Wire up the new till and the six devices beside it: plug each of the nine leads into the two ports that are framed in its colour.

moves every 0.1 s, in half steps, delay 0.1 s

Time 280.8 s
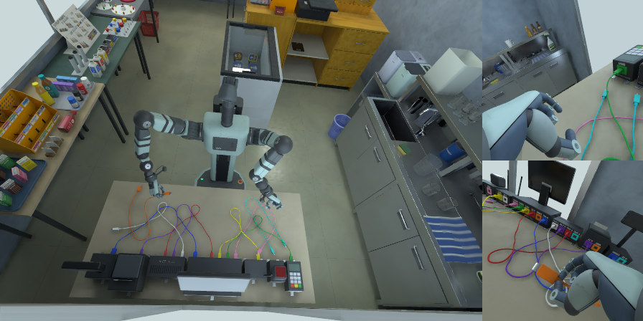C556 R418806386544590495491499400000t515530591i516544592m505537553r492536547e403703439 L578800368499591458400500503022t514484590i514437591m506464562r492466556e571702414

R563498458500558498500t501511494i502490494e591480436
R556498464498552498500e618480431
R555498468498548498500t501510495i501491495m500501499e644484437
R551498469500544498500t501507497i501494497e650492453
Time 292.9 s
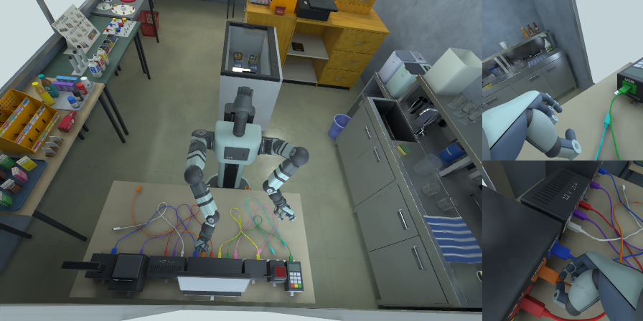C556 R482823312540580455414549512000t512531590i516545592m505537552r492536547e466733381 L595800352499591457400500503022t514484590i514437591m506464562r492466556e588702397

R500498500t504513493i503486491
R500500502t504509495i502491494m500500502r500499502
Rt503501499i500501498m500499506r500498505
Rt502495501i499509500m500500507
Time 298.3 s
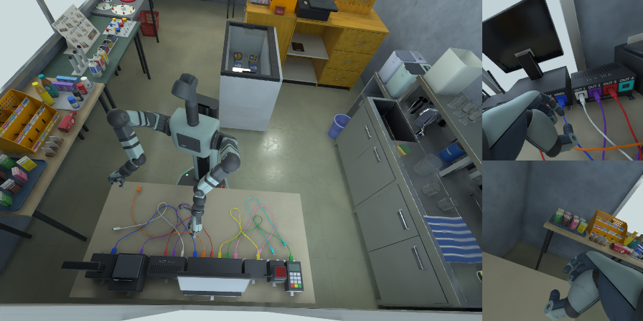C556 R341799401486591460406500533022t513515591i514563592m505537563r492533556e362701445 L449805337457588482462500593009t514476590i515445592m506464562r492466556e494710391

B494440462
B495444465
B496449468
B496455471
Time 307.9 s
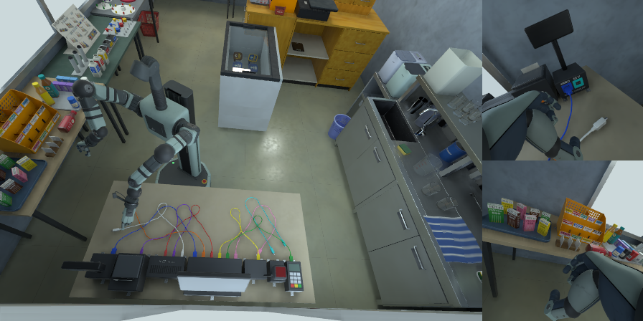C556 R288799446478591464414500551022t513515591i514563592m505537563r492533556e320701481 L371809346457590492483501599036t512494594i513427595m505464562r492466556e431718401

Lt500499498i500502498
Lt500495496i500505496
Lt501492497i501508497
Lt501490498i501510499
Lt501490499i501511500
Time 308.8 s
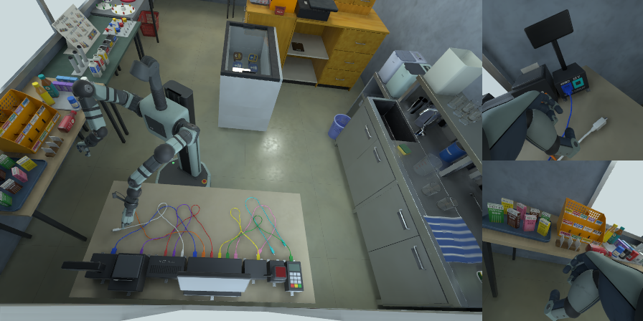C556 R288799446478591464414500551022t513515591i514563592m505537563r492533556e320701481 L370809346457590492483501599018t513482591i514439591m505464562r492466556e431718401

Lt500497500
Lt500496500r500500501
hold
Lt500497499i501505498m500500499r500500499
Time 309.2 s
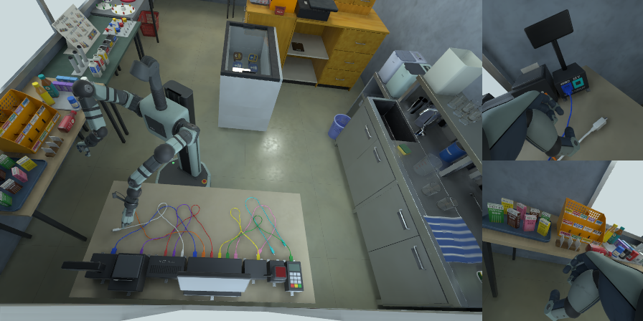C556 R288799446478591464414500551022t513515591i514563592m505537563r492533556e320701481 L370809346457590492483501599014t514480590i514443592m505463562r492466555e431718401

Lt501500500i500501500m500500501r500501500
L500500502i500501500
L496508501t500500501i499498501m500500501r500500501
L490520500502498500500t500499500i500499500
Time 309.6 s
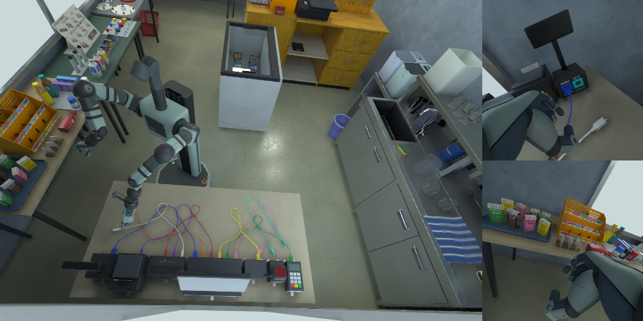C556 R288799446478591464414500551022t513515591i514563592m505537563r492533556e320701481 L370809346457590492483501599013t514479590i514444592m505463563r492467555e430719401

L481538496502496500500
L474554493500494500500
L470564492500494500500
L470564492500494500500
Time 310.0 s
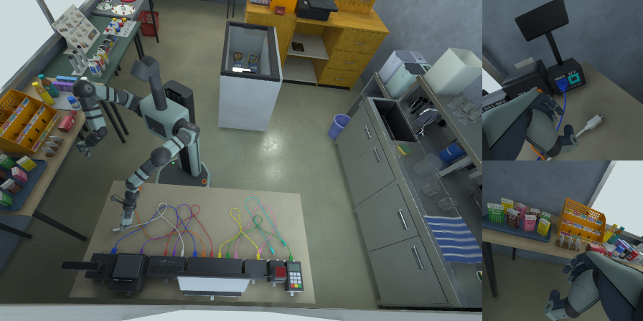C556 R288799446478591464414500551022t513515591i514563592m505537563r492533556e320701481 L365819344457590491480500598012t514478590i514443592m505463563r492466556e422728400

L476556495500496500500
L483544497500496500500
L492528500
L498516500
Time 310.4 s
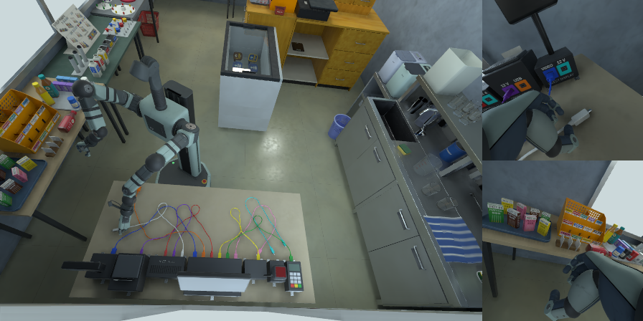C556 R288799446478591464414500551022t513515591i514563592m505537563r492533556e320701481 L360831343458590491476499597012t514478590i514443592m505463563r492466556e416738400

hold
hold
hold
hold
hold
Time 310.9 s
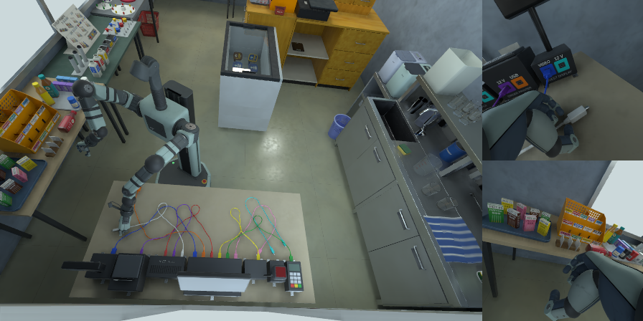C556 R288799446478591464414500551022t513515591i514563592m505537563r492533556e320701481 L360832343458590490476499597012t514478590i514443592m505463563r492466556e416739399

hold
L502498500
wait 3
L504504499
L504508499
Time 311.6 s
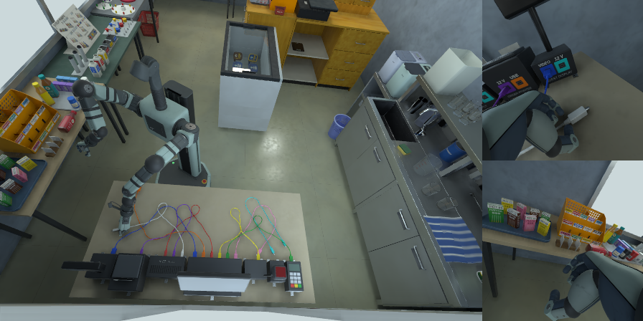C556 R288799446478591464414500551022t513515591i514563592m505537563r492533556e320701481 L360832342458590490476499597012t514478590i514443592m505463563r492466556e416740399

L504512499
L502512500
L502510502
L503510504
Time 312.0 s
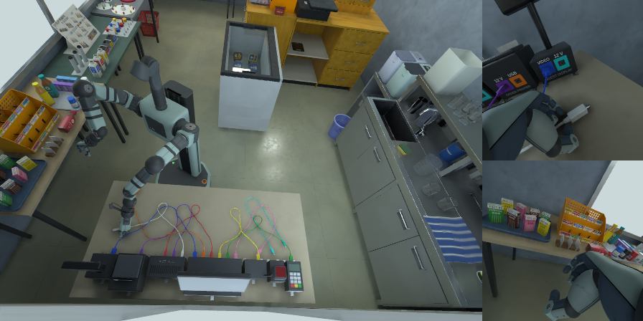C556 R288799446478590463414500551022t513515591i514563592m505537563r492533556e320701481 L360834342457590490476500597011t515478590i515444591m505463563r492466556e415741399

hold
Lt499500501i499499501
hold
Lt499501501
hold
L502506502t499501502
L503502504t500499501i500500501
L503500504t500496501i500504501
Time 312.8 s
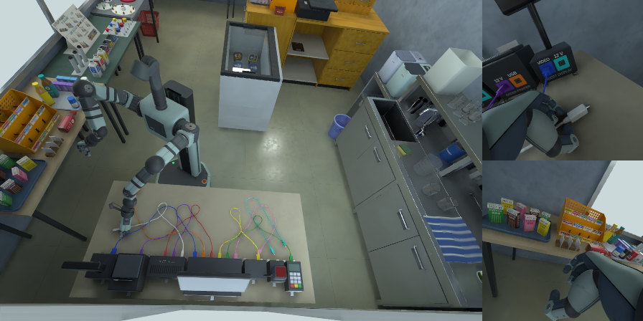C556 R288799446478591464414500551022t513515591i514563592m505537563r492533556e320702481 L360834342457590490476500597011t515478590i514444591m505463563r492466556e415741399

Lt500496500
Lt500496500i501505500
Li501505500
Li501505500
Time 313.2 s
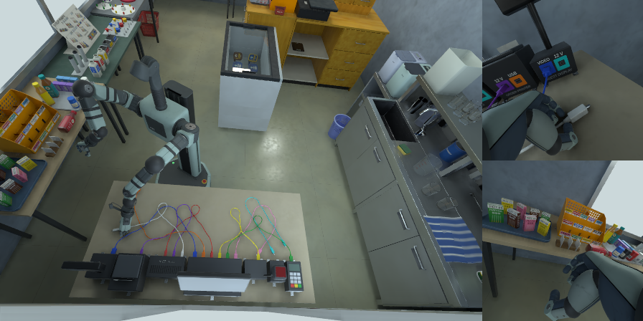C556 R288799446478591464414500551022t513515591i514563592m505537563r492533556e320701481 L361834342458590490476499597005t515474591i515448592m505463562r492466556e416741399

Lt499498500i500505500
Li500505500
Lt499498500i500505500
Lt500497500i501505500
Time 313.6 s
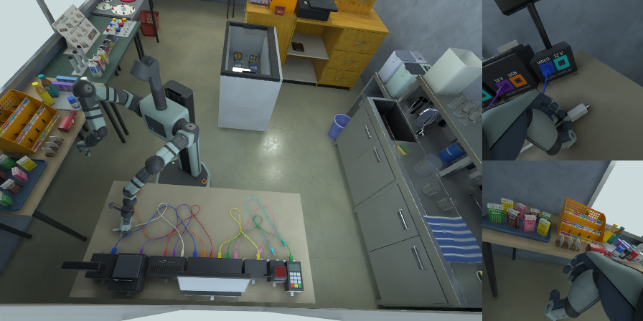C556 R288799446478591464414500551022t513515591i514563592m505537563r492533556e320701481 L361834342458590490476499597001t515472590i516454592m505463562r492466556e415741399

Lt500501500i500501500
Lt500496498i501504497m500500499r500500499
Lt500492496i501508495m500500497r500500497
Lt501489495i502510494
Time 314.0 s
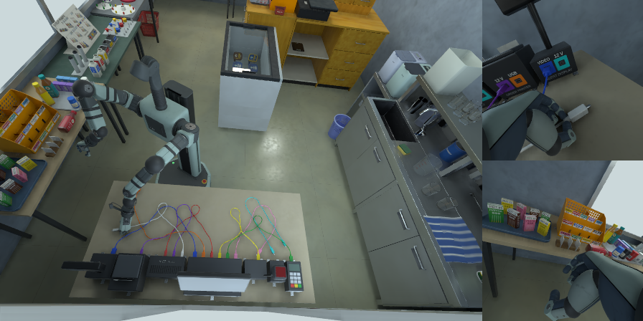C556 R288799446478591464414500551022t513515591i514563592m505537563r492533556e320701481 L361834342458590490476499597000t515471590i516456591m505463562r492466555e415741399

Li502509495m500500497
L500492502m500500497r500500498
L500484502r500500498
L500470500t500493498i501506497m500500497r500500498
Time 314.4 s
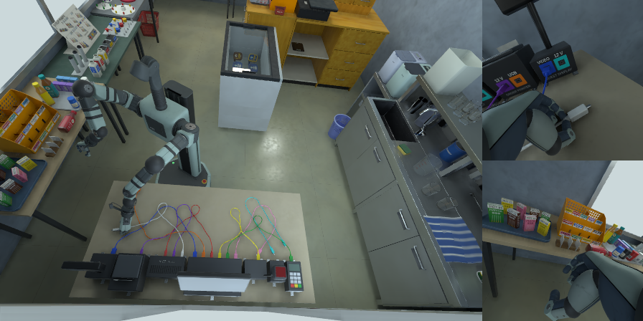C556 R288799446478591464414500551022t513515591i514563592m505537563r492533556e320701481 L360833342458590490476499597000t515470590i516456591m505463558r492466552e416740399

L502464502t500496499i501504498r500500498
L502468502m500500498r500500498
L500478502i501505497m500500498r500500498
L500488502r500499498
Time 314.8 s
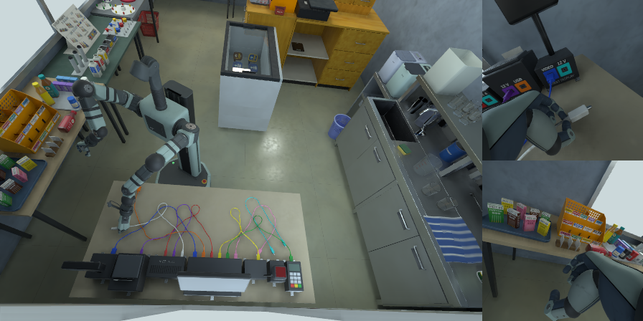C556 R288799446478591464414500551022t513515591i514563592m505537563r492533556e320701481 L361828342458590490476499597000t515470590i516456592m505463556r492466550e417736400

hold
hold
L503486505
L506472509t501495498m500499499r499499499
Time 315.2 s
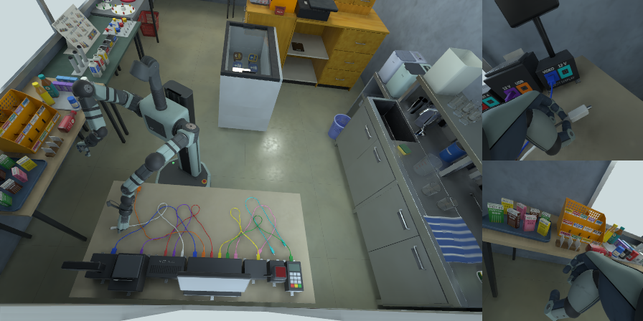C556 R288799446478591464414500551022t513515591i514563592m505537563r492533556e320701481 L361826342458590490476499597000t514470590i516456592m505463554r492465548e417734400

L510450516498496502500
L515432525498494502500
L521416532498492502500
L527408539498490502500
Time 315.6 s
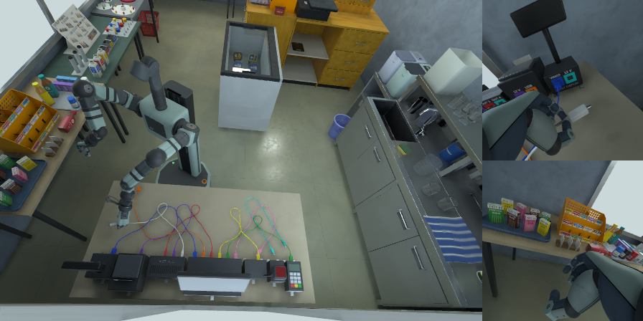C556 R288799446478591464414500551022t513515591i514563592m505537563r492533556e320701481 L362816345457590489474500597000t515470590i516456592m505462553r491464547e420726401

L532410546497488505500t500494497i501506496
L537414550497488507500t501493497i502507496
L542416555497488507500t501492496i502508495
L545420558497486507500t501491496i501509495
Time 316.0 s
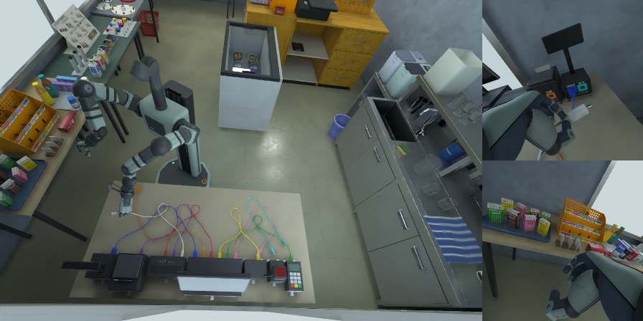C556 R288799446478591464414500551022t513515591i514563592m505537563r492533556e320701481 L370794356454587482465501594000t514470590i518456592m505462553r491464547e431706410

L547420558497486507500t501490495i499509494e543448538
L547420558497486507500t502490495m500500499e545450542
L547422558497486507500i501510494e543452548
L548428553499484504500e543458548
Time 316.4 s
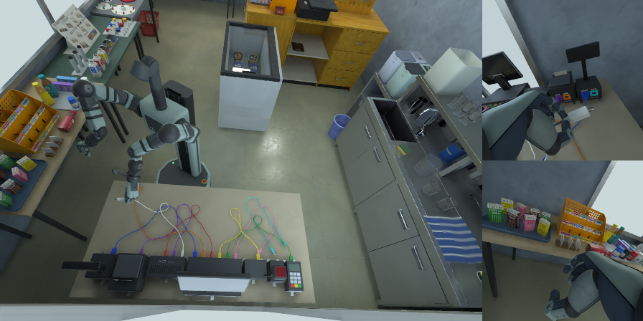C556 R288799446478591464414500551022t513515591i514563592m505537563r492533556e320701481 L380776369452584475455501589000t514470590i517456592m505462553r491464547e441694420

L553444540499484504500e541468541
L560466524499482504500e541480528
L570496502500480502500t502491496i501508495
L578520482502478500500t501494498i500506497
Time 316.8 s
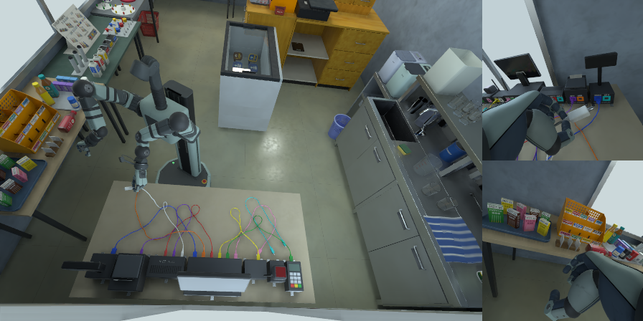C556 R288799446478591464414500551022t513515591i514563592m505537563r492533556e320702481 L392766376453582467443500582000t514470590i517456592m505462552r491464547e450689427

L582534471504478497500t501495498i500505497
L586544464503478495500i501505497m500500501
L586548464502476498500
L585546466502476498500
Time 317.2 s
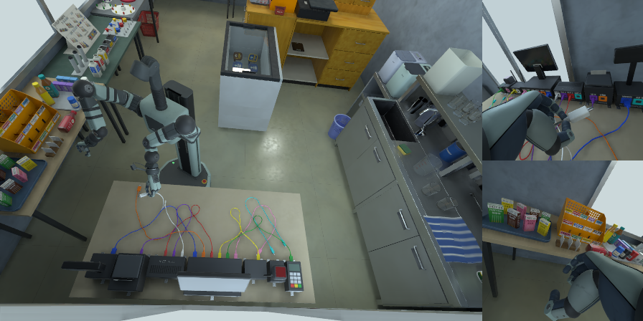C556 R288799446478591464414500551022t513515591i514563592m505537563r492533556e320702481 L411774368461583462430500572000t514470591i516456592m505462553r491464547e456693421

L575540468502480498500e526528466
L564534473502482498500e524528468
L547524482502488498500e516520480
L529514490500492500500
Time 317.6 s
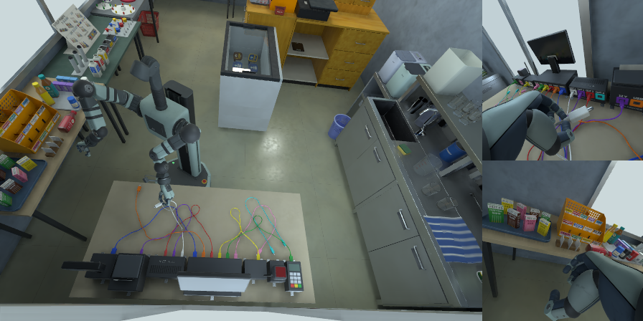C556 R288799446478591464414500551022t513515591i514563592m505537563r492533556e320701481 L426782362467584458421500561000t514470591i516456592m505462553r491464547e461697416

L512504498
hold
L500498502
L500498502
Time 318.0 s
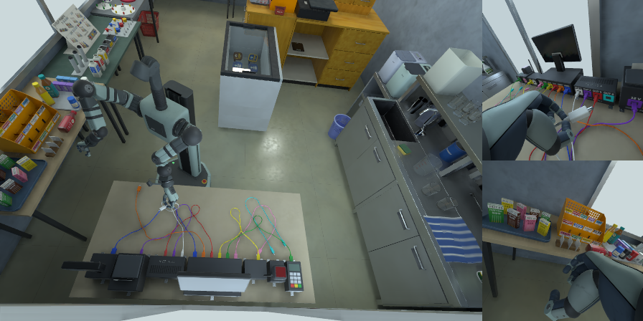C556 R288799446478591464414500551022t513515591i514563592m505537563r492533556e320701481 L430784360469584457419500558000t514470591i516456592m505462553r491464547e463699415

B500501501
B503505508
B508513521
B512523536
B516532549
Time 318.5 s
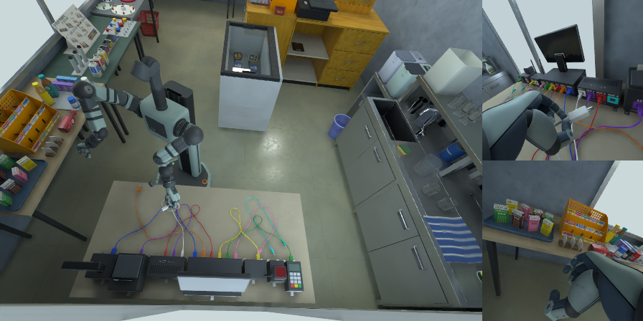C556 R292799437480590462412500547022t513515591i514563592m505537563r492533556e325702470 L437783358471584455416501555000t514470591i516456592m505462553r491464547e471699413

B520538559
B522542566
B522545570
B522545570
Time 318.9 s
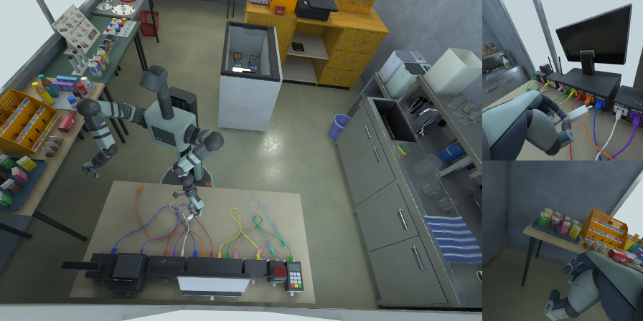C556 R319799398487591460404500530022t513515591i514563592m505537563r492533556e346702436 L477785348480585451408500538000t514470591i516456592m505462553r491464547e500699409

B521543567
B519539560
B516532551
B513525540
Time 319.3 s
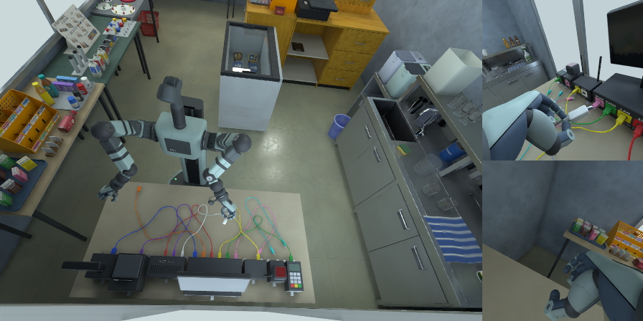C556 R355799365495591458401499510022t513515591i514563592m505537563r492533556e371701409 L519785347489584448402500519000t514470591i516456592m505462553r491464547e528699412

B509516525
L491494504500500498500 B504507511
L493496504
hold
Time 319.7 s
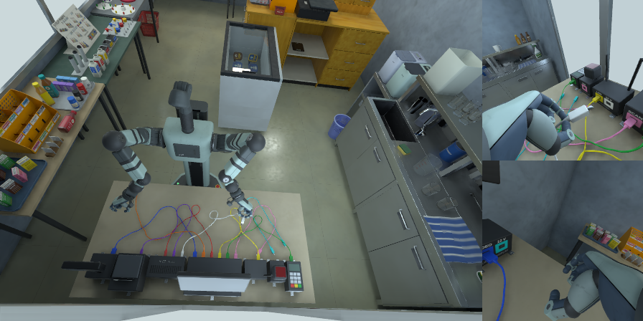C556 R367799356498591458400499503022t513515591i514563592m505537563r492533556e378701403 L533785349493585447401500513000t514470591i516456592m505462553r491464547e534698413

hold
hold
hold
hold
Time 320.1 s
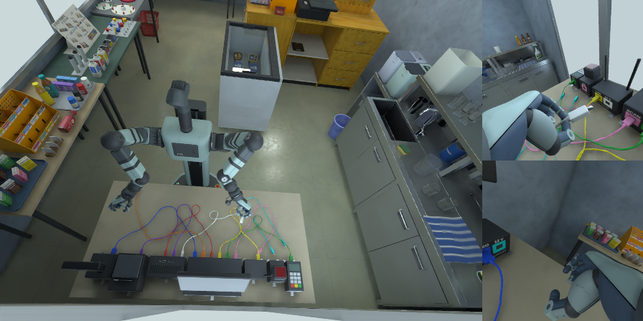C556 R366799357498591458400500504022t513515591i514563592m505537563r492533556e378702403 L532784349493584447401500513000t514470591i516456592m505462553r491464547e535699413

hold
hold
L502508498
L509520492500498500500
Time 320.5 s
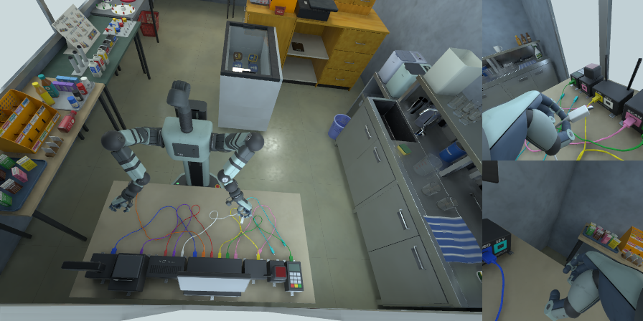C556 R366799357498591458400500504022t513515591i514563592m505537563r492533556e378701403 L532784349493584447401500513000t514470591i516456592m505462553r491464547e535699412

L517540482502494500500
L521554475502492500500
L526568468504492499500
L529576463504490499500
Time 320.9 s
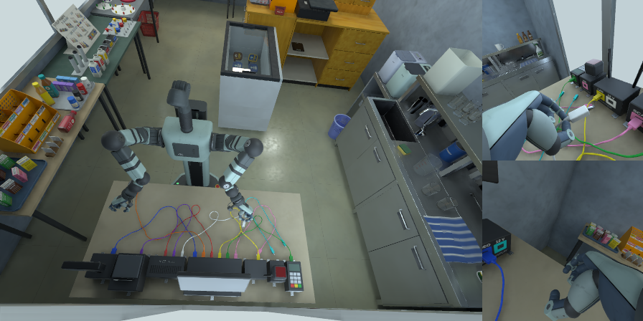C556 R367799357498591458400500504022t513515591i514563592m505537563r492533556e378702403 L536795344496585448400500508000t514470591i516456592m505462553r491464547e534707403

L529574463506488501500i501506496
L527570462508486500500t502493497i502507496
L522560461510486500500t502492496i502508495
L520554459512484500500t502493497i501507496
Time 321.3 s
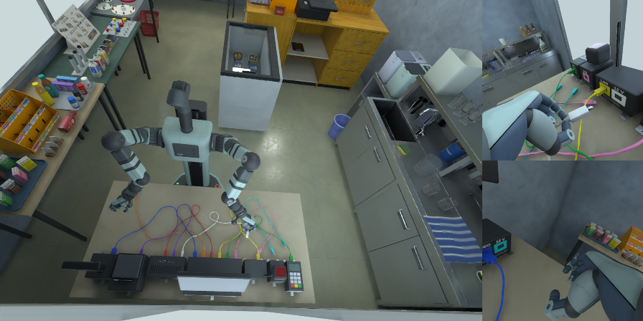C556 R367799357498591458400500504022t513515591i514563592m505537563r492533556e378701403 L543812335501588453400500499000t514470590i518456592m505462553r491464547e530719391

L518546459512484500500t501495498i499505497
L515538462512484500500
L510528469510488498500
L505518474506494499500t501494497
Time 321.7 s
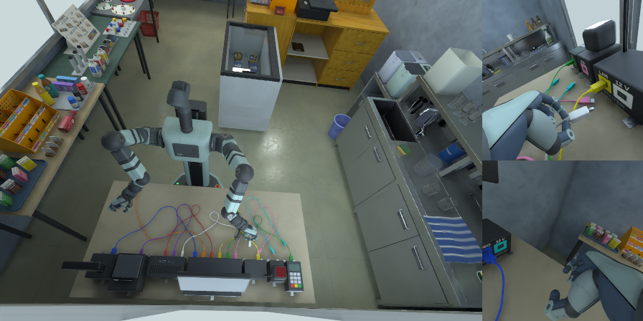C556 R367799357498591458400500504022t513515591i514563592m505537563r492533556e378701403 L547822327506592462401501487000t514470591i517456592m505462553r491464547e523730383

L502508481t501495498
L501502485
L500498488
L498498492
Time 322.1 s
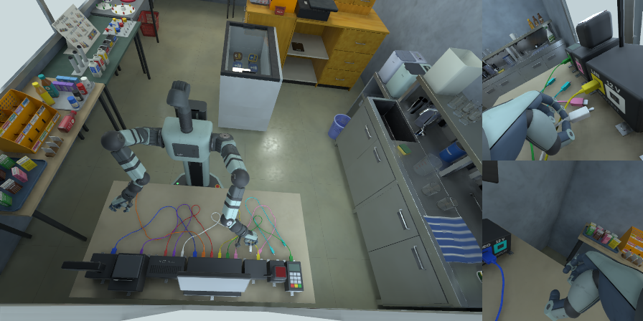C556 R367799357498591458400500504022t513515591i514563592m505537563r492533556e378701403 L547824322507593464401501485000t514470591i517456592m505462553r491464547e521733381

L499498494
hold
L500498500
hold
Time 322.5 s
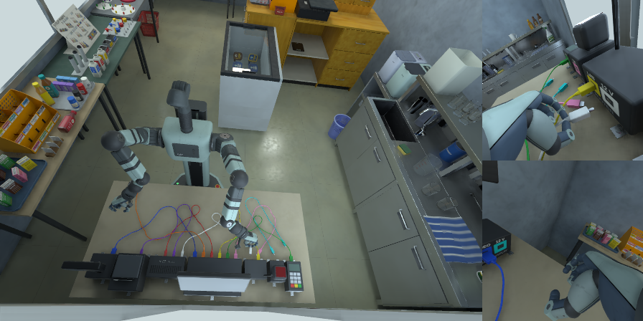C556 R366799357498591458400500504022t513515591i514563592m505537563r492533556e378701403 L547824321507593464401501485000t514470591i517456592m505462553r491464547e520734381

hold
hold
hold
L498498502
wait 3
L497498495498496498500
L497498484496492499500
L496498480496492499500
